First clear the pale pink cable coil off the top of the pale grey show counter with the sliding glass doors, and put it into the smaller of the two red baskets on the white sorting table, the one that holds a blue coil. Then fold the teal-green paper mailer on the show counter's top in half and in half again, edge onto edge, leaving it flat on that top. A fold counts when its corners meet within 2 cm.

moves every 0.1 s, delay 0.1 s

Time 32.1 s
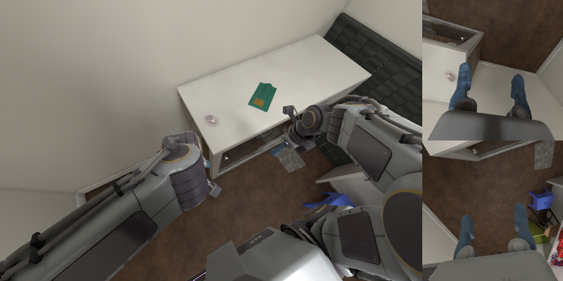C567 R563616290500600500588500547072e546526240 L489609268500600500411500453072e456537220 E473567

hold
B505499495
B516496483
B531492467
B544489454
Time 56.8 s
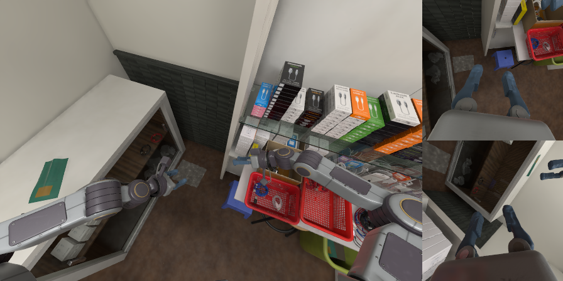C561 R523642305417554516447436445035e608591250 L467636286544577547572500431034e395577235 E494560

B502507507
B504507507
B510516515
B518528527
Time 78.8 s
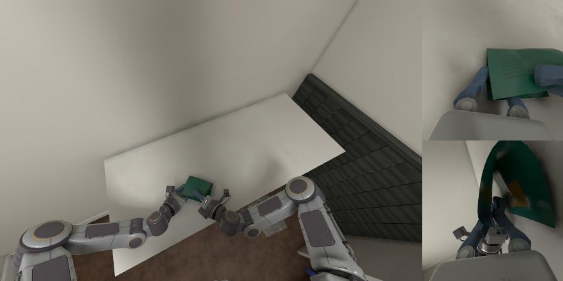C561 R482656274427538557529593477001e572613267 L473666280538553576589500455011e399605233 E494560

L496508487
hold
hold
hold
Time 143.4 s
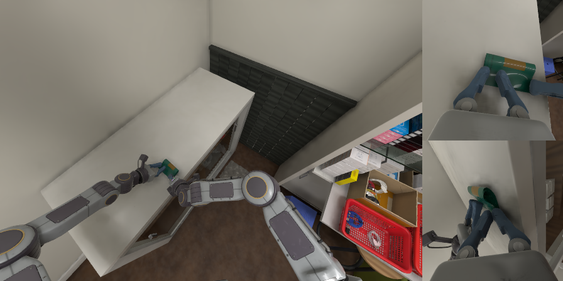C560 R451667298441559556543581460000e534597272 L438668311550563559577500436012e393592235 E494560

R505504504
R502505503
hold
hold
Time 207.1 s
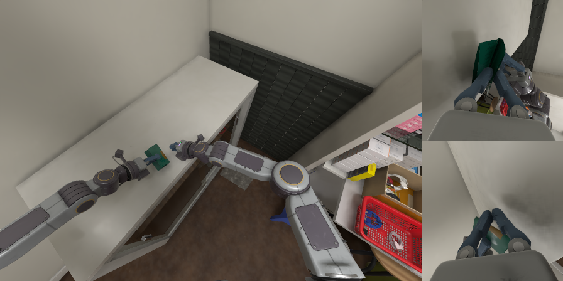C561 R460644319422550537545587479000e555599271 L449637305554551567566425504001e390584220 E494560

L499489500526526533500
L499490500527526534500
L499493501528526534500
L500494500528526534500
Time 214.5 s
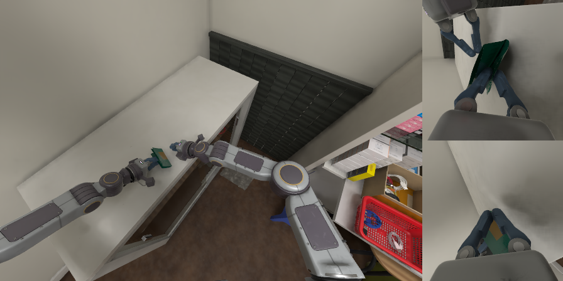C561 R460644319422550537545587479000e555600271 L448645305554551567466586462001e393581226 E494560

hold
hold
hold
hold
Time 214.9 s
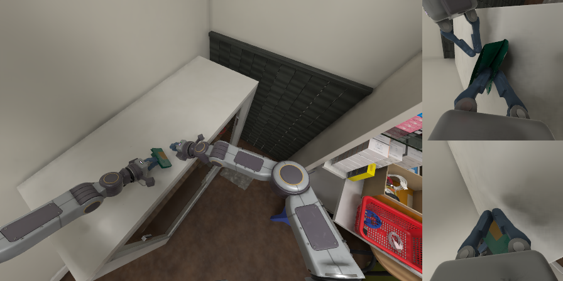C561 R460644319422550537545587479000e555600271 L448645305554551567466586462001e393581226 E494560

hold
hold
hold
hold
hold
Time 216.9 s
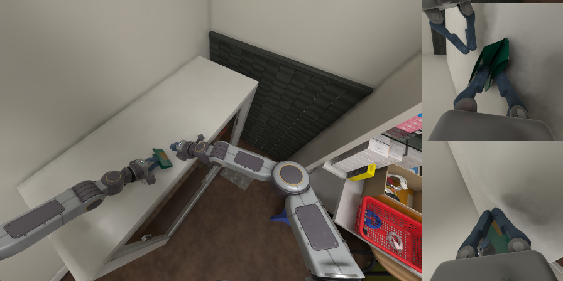C561 R460644319422550537545587479000e555600271 L448648305552556564470583453009e394581228 E494560

L491499486499500499503
L490497485497497496500
L490494485494493492505
L492493487490489487500
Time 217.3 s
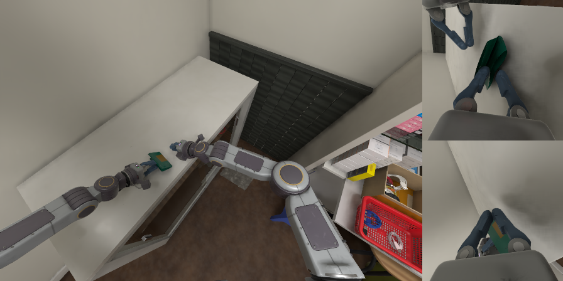C561 R460644319422550537545587479000e555600271 L444647300553556564473583450013e391581222 E494560

L494494489486486484503
L495495493483483480500
L496495495481480478504
R498502498500503500500 L497496495480478476500
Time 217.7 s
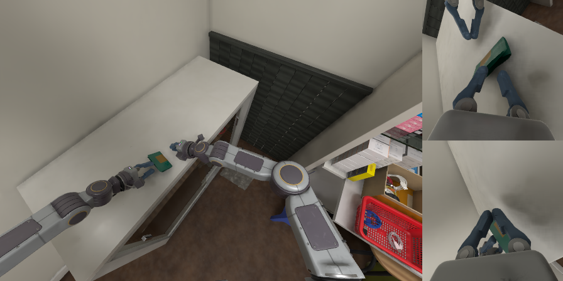C561 R460644319422550537545587479000e555600271 L442645297552556564504574432021e388583215 E494560

R496503495500507500500 L497496495478477474504
R493505493500510500500 L498495495477476472500
R493505492500511500500 L497495495477475471503
R493505493500510500500 L497495495477476473500
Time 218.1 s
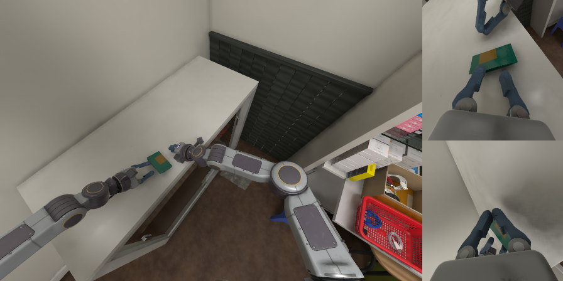C561 R458646317426550544543587475000e553601271 L441643295552557564545545423028e387584211 E494560

R494504494500509500500 L497496496479477475500
R496503496500506500500 L498496497482480478500
L498497497485483482504
L499497498488488486500
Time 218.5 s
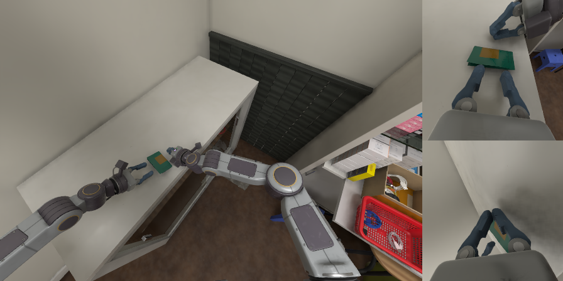C561 R457647316429550550541587471000e552602270 L440642294552557564569515430029e387585209 E494560

L500498499491491490500
L500499500495495494500
hold
hold
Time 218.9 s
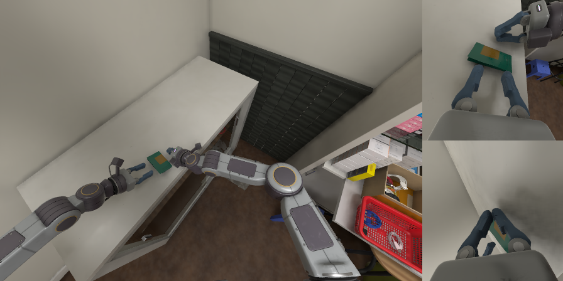C561 R457647316429550550541587471000e551602270 L440642293552557563577500436032e386586208 E494560

hold
R498502496500501500500 L500505502502504499506
R496504493500502500500 L501509505503508497510
R494505490500503500500 L503511508503509497500
R494505490500503500500 L505510509503508498500
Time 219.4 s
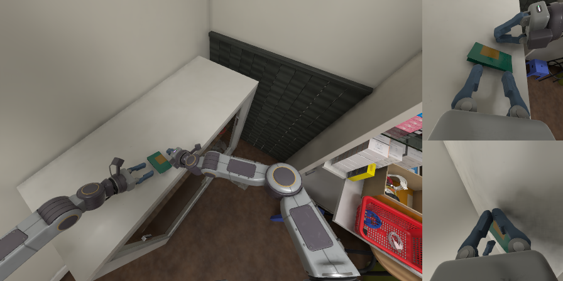C561 R456647315430550551540587471000e551602270 L440643294555556562575500434038e387586210 E494560

R495504491 L507508509502505499500
R496503493 L508506508
R497502496 L507504507
L506503507
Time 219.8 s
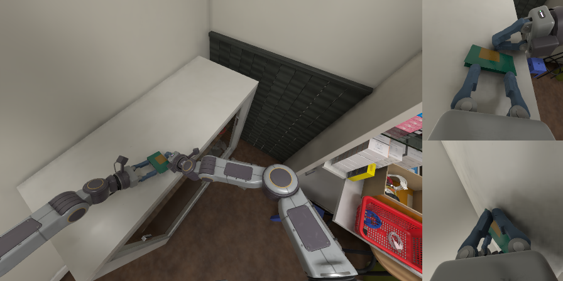C561 R454649311431550553540587470000e549603270 L443646297561553559570500428042e389585217 E494560

L505503506
R500500500 L505504505
L504503504
hold
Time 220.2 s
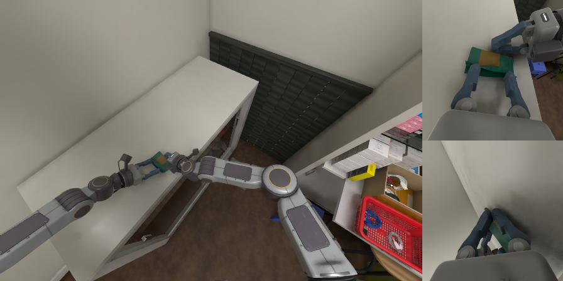C561 R454649311431550553540587470000e549604270 L444647299561553559569500428042e390585219 E494560

hold
hold
hold
L497499497
L494497494
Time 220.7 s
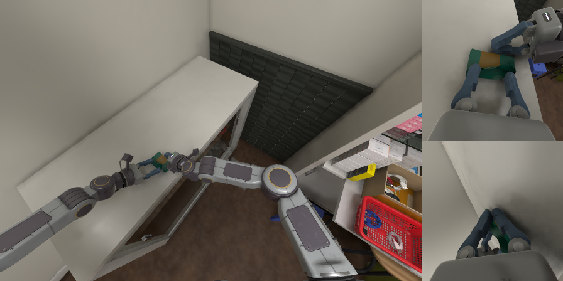C561 R454649311431550553540587470000e549604270 L444647299561553559570500428043e390585220 E494560

L491495490
L488493488499500501500
L486490486498500502500
L485489486498500502500
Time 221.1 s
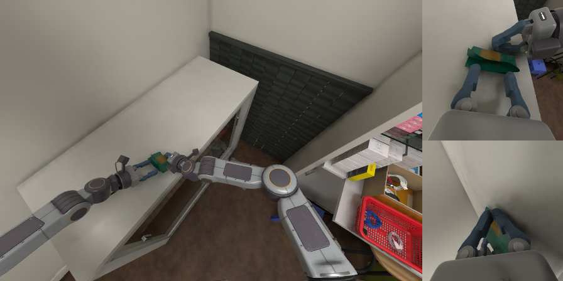C561 R454649311431550553540587470000e549604270 L442646297561553559570500428042e388585215 E494560

L490492490
L495496495
hold
hold
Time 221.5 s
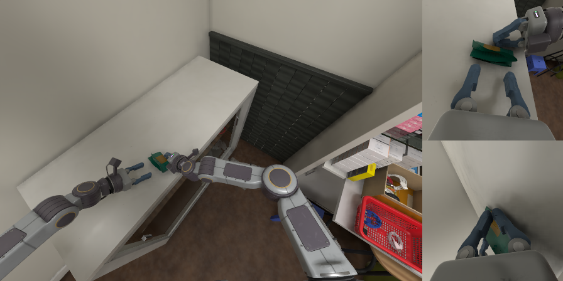C561 R454649311431550553540587470000e549604270 L438643293559555558570500428042e387586209 E494560

hold
R500496500500497499500 L502497502497500502503
R500492500499494498500 L505494505494500505506
R498490499499492499500 L507491508492499508500
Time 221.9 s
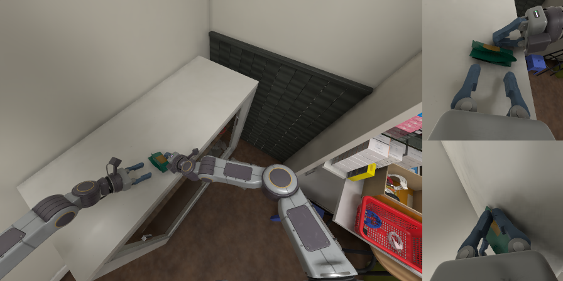C561 R454648311430551551541586471000e550602270 L438642293558558556570500428043e387584210 E494560

R495491497499491499500 L507490510492499509509
R492495493500493500500 L508489510491499509500
R490498491500495500500 L508489510491499509500
R493502494 L508490509491499509500
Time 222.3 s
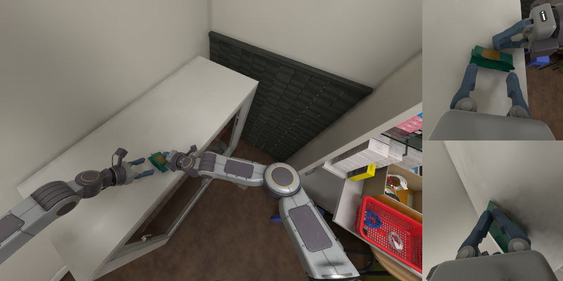C561 R452646309426551544544586474000e549601270 L441639297551570550570500429052e391576218 E494560

R496505497 L507490508493498508500
R500506500
R502507502 L502497502498499502503
R503507503 L500499501499500501500
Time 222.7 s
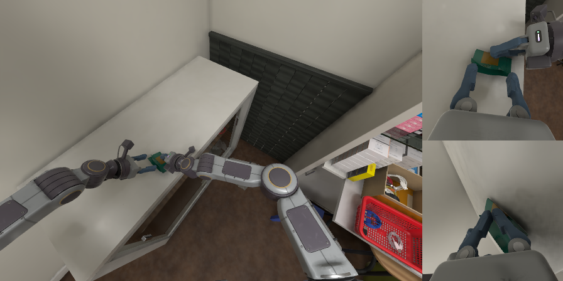C561 R451647309426551544544586474000e548601270 L443636299545576547572500430052e394571222 E494560

R503507503
R503506503 L500500500
R502505502
R502505501
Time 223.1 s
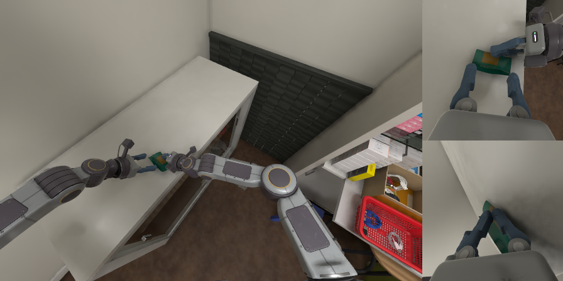C561 R452649310426551544544586474000e548602270 L443636299545577546572500430055e395571223 E494560

hold
hold
hold
R501504500
hold
L501500499
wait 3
L502501502497500503497
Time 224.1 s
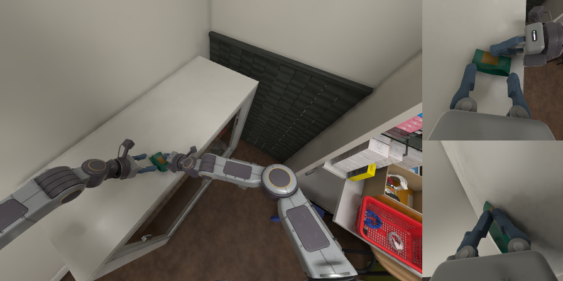C561 R452649310426551543544586474000e549603270 L443636299545577546572500430055e395571222 E494560

L504502503493500506493
L506502505489500510500
L507502506486500513489
L508503507485500515500
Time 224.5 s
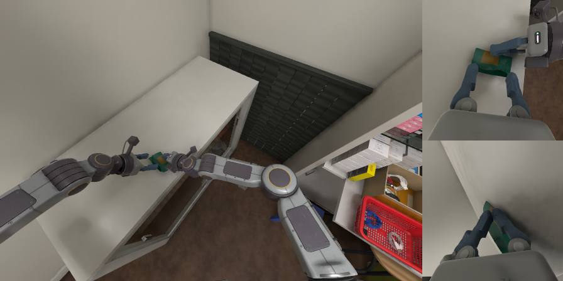C561 R452649310426551544544586474000e549603270 L444637300537585537571500430044e401566229 E494560

L508503507484500515496
L508503506484500516500
L508503506484500515497
L508505506486500514500
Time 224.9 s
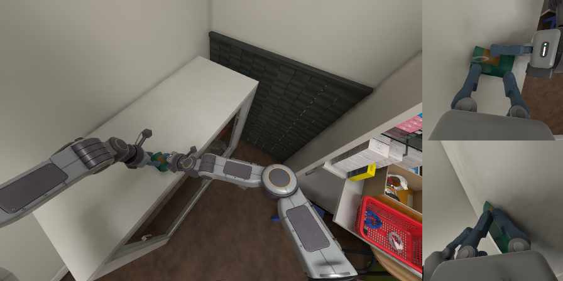C561 R452649310426551544544586474000e549603270 L447638303520596520571500430037e416560241 E494560

L507508506488500512500
L505512504491500509500
L504515502495500506500
L502518501
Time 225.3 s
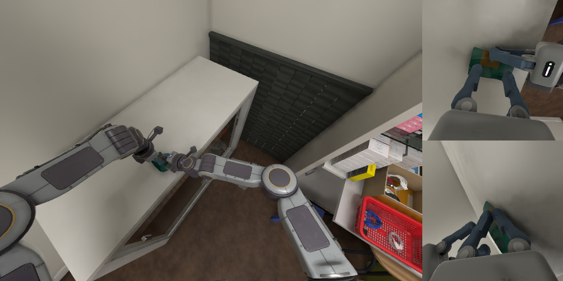C561 R452649310426551544544586474000e549603270 L449642304508599508572500430037e427561248 E494560

L501519500
L501519501
L501517500
L501512500
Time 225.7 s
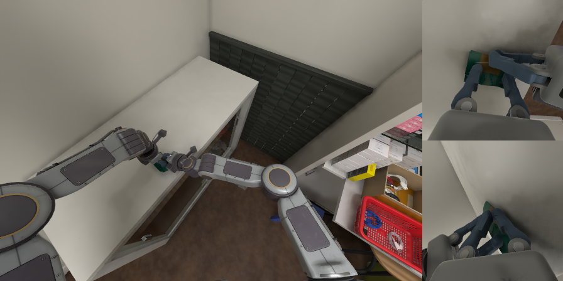C561 R452649310426551544544586474000e549603270 L449647304507599508572500430037e428563250 E494560

hold
hold
hold
L499502498502500497505
L497503497506500494513
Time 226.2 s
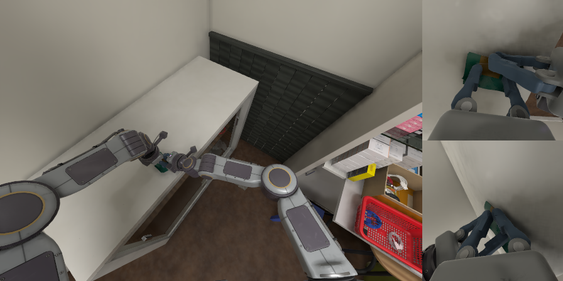C561 R452649310426551544544586474000e549603270 L449649305507599508572500430037e428565251 E494560

L496504496510500490500
L496503495512500488517
L496502495514500486500
L497501495515500486508
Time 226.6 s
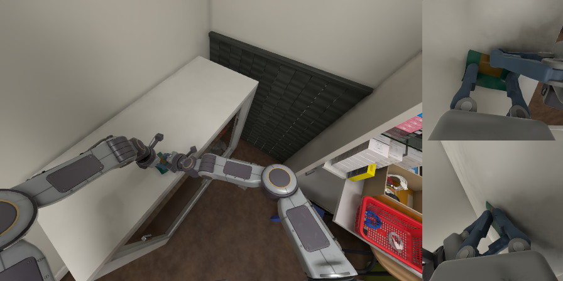C561 R452649310426551543544586474000e549603270 L448650304517597517571500430054e419566246 E494560

L496501495515500485500
L496501495515500485504
L496501495515500485500
L496501494514500486500
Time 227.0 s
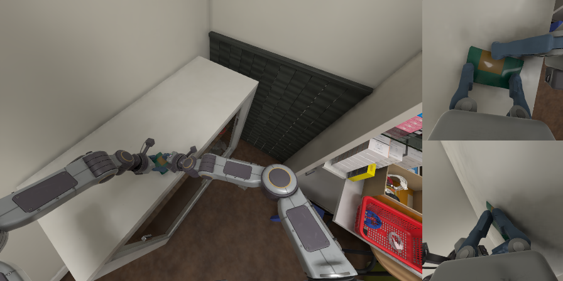C561 R452649310426551543544586474000e549603270 L447650302533588534571500430064e406570238 E494560

L495502494512500488500
L496502495509500491500
L497502496506500494500
L498503497502500497503
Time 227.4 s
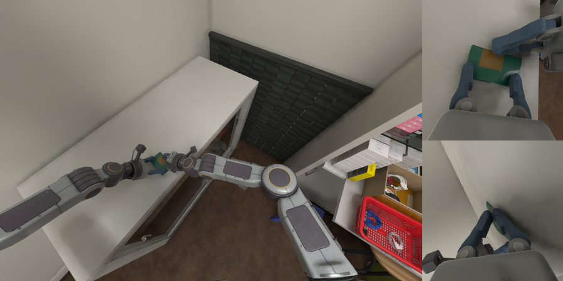C561 R452649310426551543544586474000e549603269 L446650301545576546571500430064e397576230 E494560

hold
hold
hold
hold
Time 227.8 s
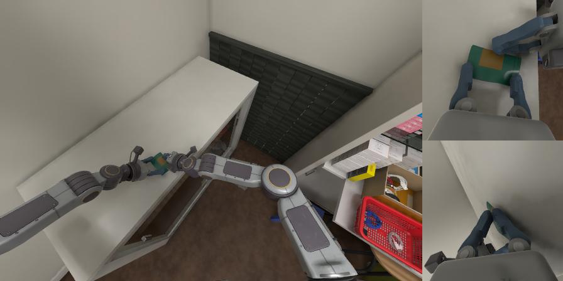C561 R452649310426551544544586474000e549603269 L445650301547574548571500430066e396577228 E494560

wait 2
L499502498502500498500
L498502497505500495500
L498502496508500492500
L497502496510500490500
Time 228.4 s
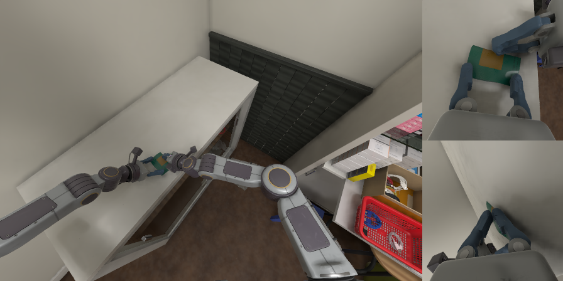C561 R452649310426551544544586474000e549603269 L445650301551569552571500430067e394580226 E494560

L497502496509500491500
L497502496508499492500
R501500500
R502497501
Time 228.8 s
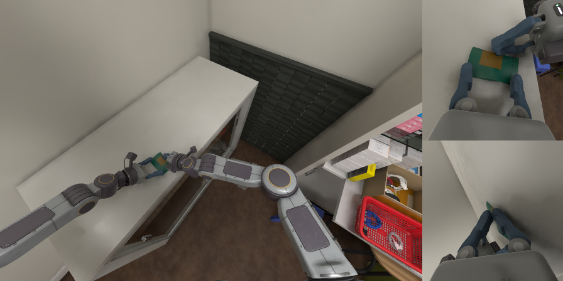C561 R452649310426551543544586474000e549603269 L445650300557558559572500430067e391585221 E494560

R504496502
R505497504
R504501504
R502504502
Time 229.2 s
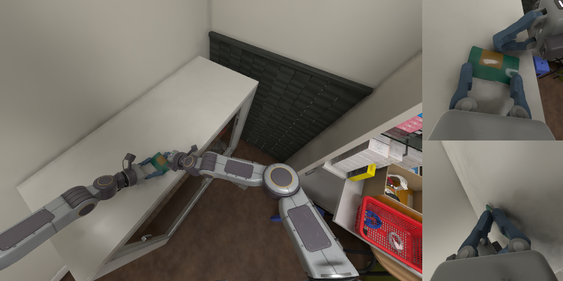C561 R453648311426551543544586474000e550602270 L444650300557557559572500430067e390585221 E494560

hold
hold
R501501500
hold
hold
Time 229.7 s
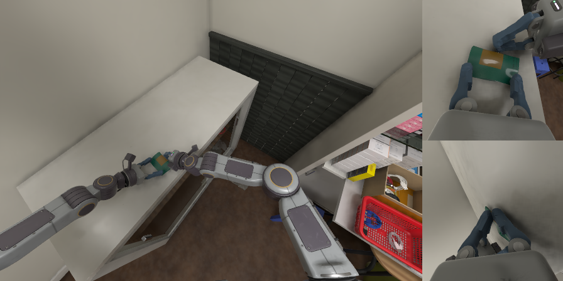C561 R454649312426551544544586474000e550602270 L444650300557557559572500430067e390585221 E494560

hold
R499501498 L500503500
R498501497 L501503501
L502503501
R499501499 L503503502500501500497
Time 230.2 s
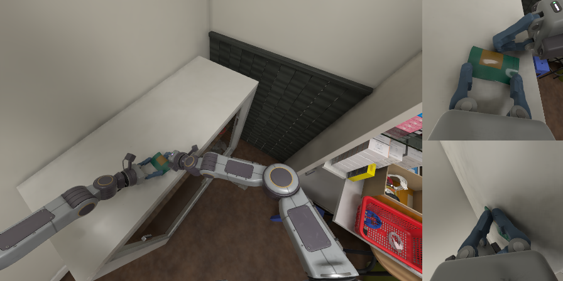C561 R454649311426551544544586474000e550602270 L444650300557557559572500430067e391585221 E494560

L503503503500500500509
L503503503
L504503503
L504503503499500500490
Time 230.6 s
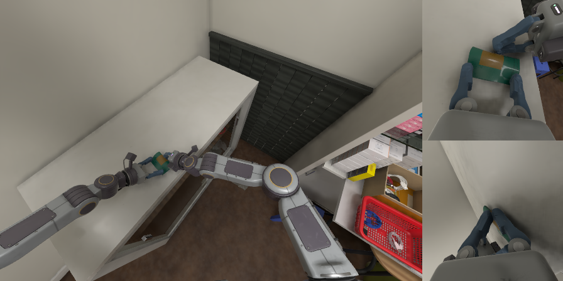C561 R453649311426551544544586474000e550602270 L445650301557557559572500430066e391585222 E494560

L504503503499501500509
L504503503
L504502502500500500490
hold
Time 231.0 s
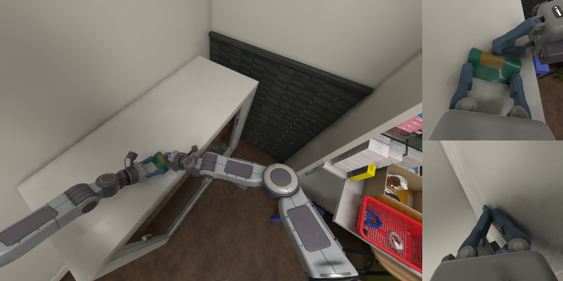C561 R453649311426551544544586474000e550602270 L446650301558557559571500430066e392584223 E494560

L502503500500500500510
L502503500
L501503500499500500509
hold
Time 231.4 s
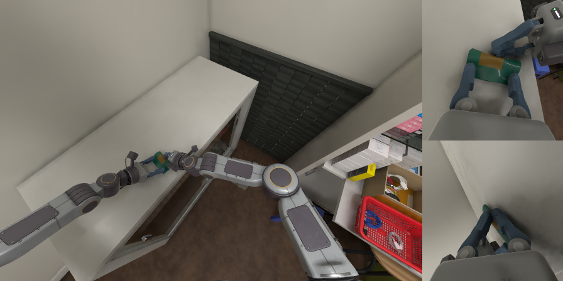C561 R453649311426551544544586474000e549602270 L446650302558556559572500430059e392584223 E494560

hold
hold
L500503500499501500497
hold
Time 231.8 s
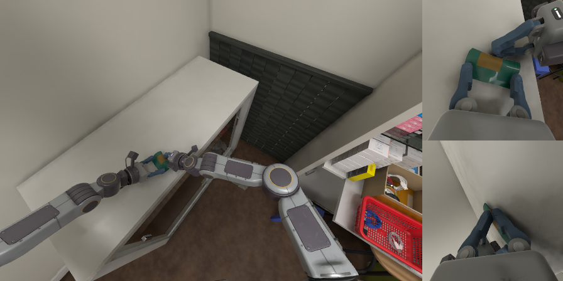C561 R453649311426551544544586474000e549602270 L446650302557557559572500430067e392584224 E494560

hold
hold
L501504499501500499500
R500500499 L501505499502500498500
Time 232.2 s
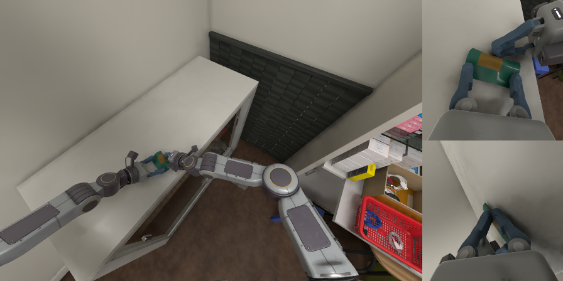C561 R453649311426551544544586474000e549602270 L446650302558557559571500430065e392584224 E494560

R500493500500502500500e502501500 L500505499502500498500
R500486501500503500500e500496501
R495484501
R488486499500500500500
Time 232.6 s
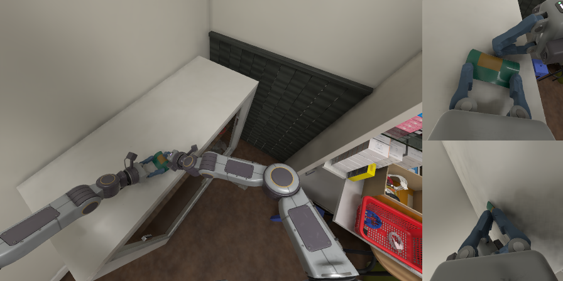C561 R453647311427551545544586473000e550602270 L446650302559553560571500430065e391586223 E494560

R481491496500496500500
R478495494500494500500
R481501494500494500500
R485507495500495500500
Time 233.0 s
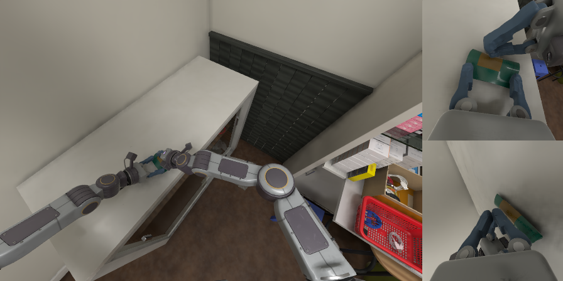C561 R446644310425551541545586476000e543600269 L446649302559553560571500430065e391586223 E494560

R492510496
R496511498
R500511500
R501510500
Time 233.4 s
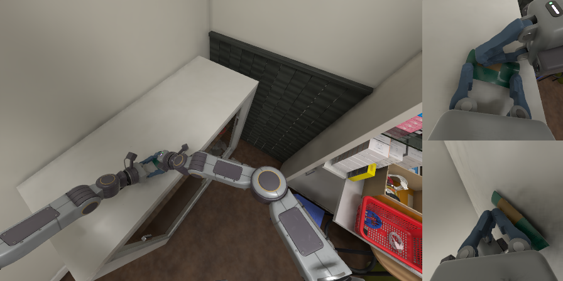C561 R444647309424551539546586477000e541601268 L446649302559553560571500430065e391586223 E494560

R502508501
R502507501
hold
hold
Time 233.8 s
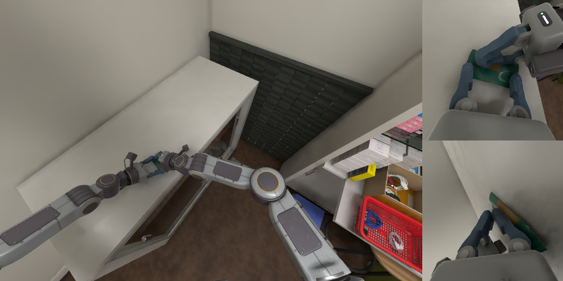C561 R444649309423551539545586477000e541603267 L446649302559553560571500430065e391586223 E494560

hold
L501505499
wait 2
L500502499499503501500
L499498498499505501500
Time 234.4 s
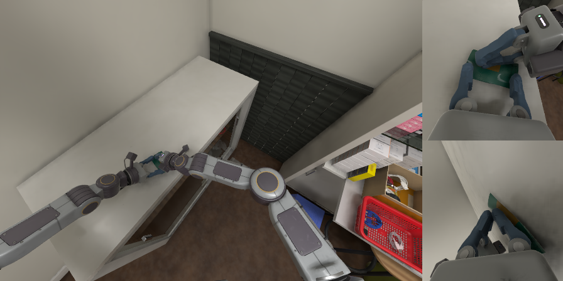C561 R444649310423551539545586477000e541603267 L446649302560553560571500429065e391586223 E494560

L498494497499507501500
L498490497499507501500
L497488497
L497487497499503501503
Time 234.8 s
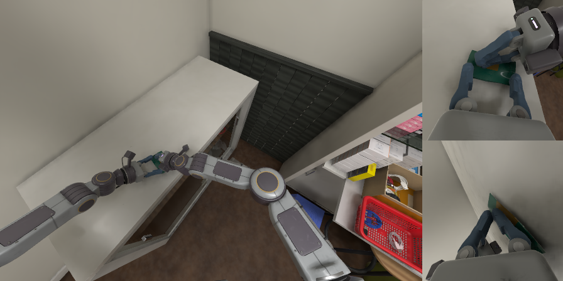C561 R444649310424551539545586477000e541603267 L445647301563555555566500425064e391584222 E494560

L497486497498501502503
L497487497498500502503
L498491497
hold
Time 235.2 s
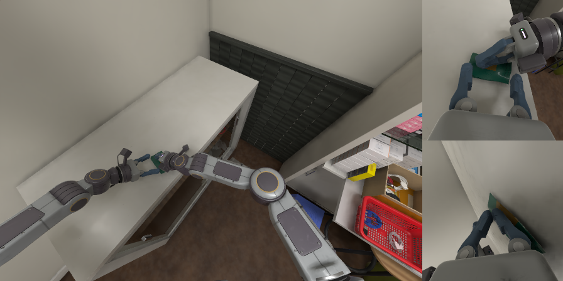C561 R444649310424551539546586477000e541603267 L444642300562557554565500424067e390582220 E494560

hold
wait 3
L504504504
L507507507
L508510507
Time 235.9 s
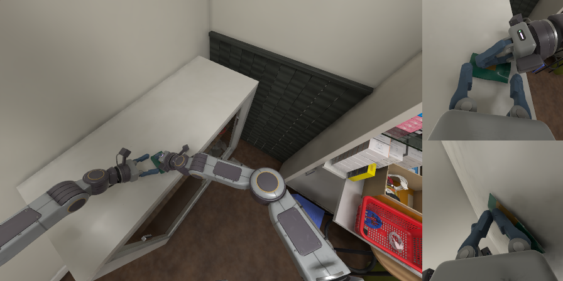C561 R444649310424551539545586477000e541603267 L444642300562557554565500424067e390582220 E494560

L506511505
L503512502
L501513501
L499511499
